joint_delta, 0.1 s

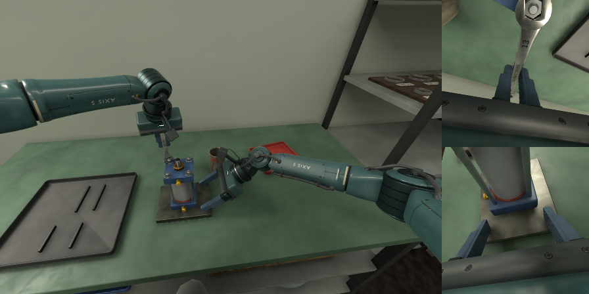R joints 64 34 -84 82 -61 45 -67, 495 -10 29, 0 80 -59, 100 0 0, 85. L joints 101 18 -105 73 -95 76 -112, 605 103 159, 32 10 -94, -22 98 3, 13. Torso joints 410. Base. Camera 110 -10 502, 79 -10 -60, -13 -99 0

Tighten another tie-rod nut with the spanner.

R492489480479481500500500 L494493506485503485473488 T498 B500500500
